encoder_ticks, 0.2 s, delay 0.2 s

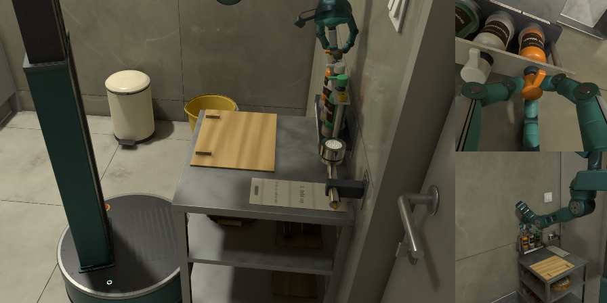R joints 17 57 57 -36 -107 -83, 641 -229 260, 28 -1 -96, 51 85 14, 21, tips 0 -18 152, 17 10 152, -16 9 151. Torso joints 736. Base. Camera 53 -1251 773, 21 77 -60, 97 -26 1
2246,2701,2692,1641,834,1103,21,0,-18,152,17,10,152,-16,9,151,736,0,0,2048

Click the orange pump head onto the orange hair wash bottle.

2246,2698,2670,1644,851,1116,7,0,2,141,-8,-6,134,7,-4,138,736,0,0,2048
